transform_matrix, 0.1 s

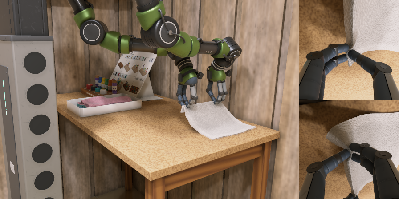R 607 -226 889, 3 -3 -100, -14 -99 3, 0, tips 0 -7 142, 12 9 145, -12 10 145. L 449 -203 889, 3 -1 -100, -15 -99 0, 0, tips 0 7 141, 12 -9 145, -12 -9 144. Base. Camera -393 -953 1167, 63 74 -22, 76 -65 1
right matrix: 0.989 -0.144 0.032 0.607 -0.143 -0.989 -0.033 -0.226 0.036 0.028 -0.999 0.889; gripper: 0.000; thumb: 0.000 -0.007 0.142; index: 0.012 0.009 0.145; middle: -0.012 0.010 0.145
left matrix: 0.988 -0.151 0.033 0.449 -0.151 -0.989 -0.007 -0.203 0.034 0.002 -0.999 0.889; gripper: 0.000; thumb: 0.000 0.007 0.141; index: 0.012 -0.009 0.145; middle: -0.012 -0.009 0.144
base: 0.000 0.000 0.000

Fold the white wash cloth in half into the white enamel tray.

right matrix: 0.989 -0.144 0.033 0.607 -0.143 -0.989 -0.033 -0.227 0.037 0.028 -0.999 0.919; thumb: 0.000 0.010 0.133; index: 0.012 -0.006 0.138; middle: -0.012 -0.006 0.137
left matrix: 0.988 -0.152 0.033 0.448 -0.151 -0.988 -0.007 -0.203 0.034 0.002 -0.999 0.919; thumb: 0.000 -0.009 0.133; index: 0.012 0.006 0.138; middle: -0.012 0.006 0.137
